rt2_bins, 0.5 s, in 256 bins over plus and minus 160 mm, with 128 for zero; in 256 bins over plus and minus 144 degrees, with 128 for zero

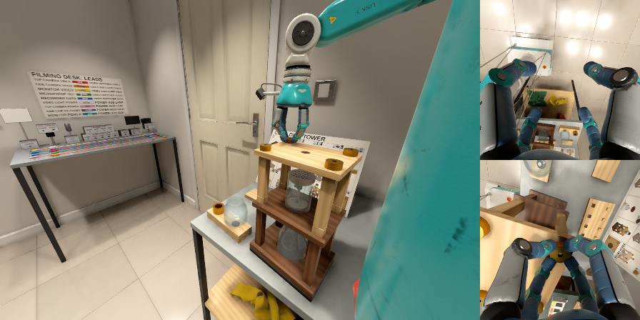R 303 -472 319, 1 1 -100, -54 -84 -1, 18, tips 0 -15 122, 15 0 122, 0 17 123, -16 0 122. L 307 319 453, 0 0 -100, 63 77 0, 77, tips 0 45 123, 45 0 123, 0 -46 123, -46 0 123. Base. Head -50 20. Camera 136 -72 407, 61 -72 -34, -77 -64 0

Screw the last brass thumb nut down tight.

0 128 128 124 128 128 132 248 128 128 128 128 128 128 128 128 128 128 128 128 128 128 128 128 128 128 98 128 128 128 128 128 128 128 128 128 128 128 128 128 128 128 128 128
